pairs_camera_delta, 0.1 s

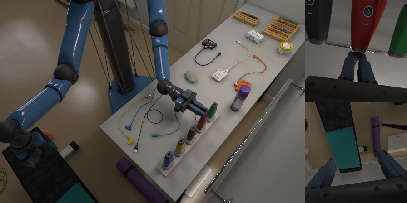R -446 219 824, 5 56 83, 69 -62 38, 94. L 218 46 860, 72 52 -47, 69 -62 38, 14. Camera 900, -4 -56 -83

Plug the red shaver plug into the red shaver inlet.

R: position x=+1 y=+2 z=+0 rotation rx=+0.1 ry=+0.0 rz=+0.0 | L: position x=+2 y=+4 z=+3 rotation rx=+0.4 ry=-0.2 rz=+0.3 grip=-14
